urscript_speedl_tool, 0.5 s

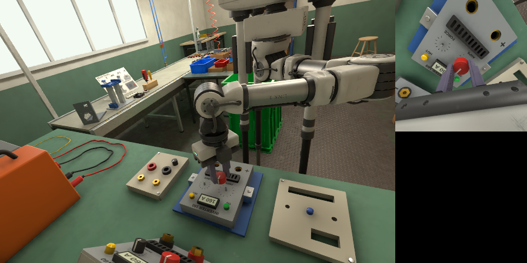R -3 375 383, -1 100 0, 88 1 47, 31. Camera 468, -9 50 86, 98 17 0

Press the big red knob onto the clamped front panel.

speedl(in_tool([-0.018, 0.007, 0.019, 0.00, -0.01, 0.03]), a=5)
rq_move(255)
